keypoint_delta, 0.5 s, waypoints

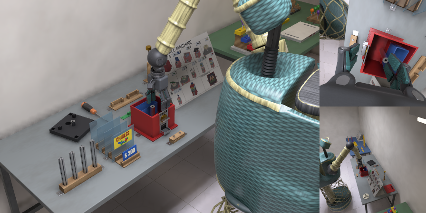R -10 1023 1573, 1 100 0, -73 0 68, 77. Base. Camera 1191, 0 55 83, 100 0 0

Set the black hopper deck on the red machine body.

R307482512518499502481499498
